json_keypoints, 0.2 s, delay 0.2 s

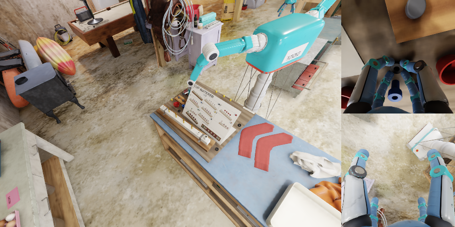R 308 -374 1256, 0 1 -100, 0 100 1, 126, tips 0 -73 123, 72 0 123, 0 72 123, -72 0 123. L 158 691 846, 0 -1 -100, 68 73 0, 22, tips 0 14 125, 19 0 124, 0 -21 125, -17 0 124. Base. Camera -691 1150 1849, 61 -15 -78, -40 -90 -14
{"right": {"points": [308.1, -375.2, 1375.8, 307.9, -447.0, 1255.1, 308.4, -300.9, 1256.6], "thumb": [0.0, -72.6, 123.2], "index": [72.4, 0.0, 123.3], "middle": [0.0, 72.4, 123.3], "ring": [-72.5, 0.0, 123.2]}, "left": {"points": [157.6, 692.0, 965.8, 172.4, 706.7, 845.8, 144.0, 676.2, 845.9], "thumb": [0.0, 13.9, 124.6], "index": [18.6, 0.0, 123.9], "middle": [0.0, -21.2, 124.7], "ring": [-16.8, 0.0, 124.1]}, "base": [0.0, 0.0, 0.000]}

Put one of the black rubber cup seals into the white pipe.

{"right": {"points": [308.9, -374.1, 1376.0, 308.6, -446.0, 1255.3, 309.1, -299.9, 1256.7], "thumb": [0.0, -72.5, 123.2], "index": [72.3, 0.0, 123.3], "middle": [0.0, 72.3, 123.3], "ring": [-72.3, 0.0, 123.3]}, "left": {"points": [158.9, 693.6, 992.5, 168.3, 702.0, 872.5, 151.5, 684.3, 872.4], "thumb": [0.0, 8.1, 120.5], "index": [9.5, 0.0, 119.4], "middle": [0.0, -11.3, 119.7], "ring": [-7.7, 0.0, 119.5]}, "base": [0.1, 0.0, 0.000]}
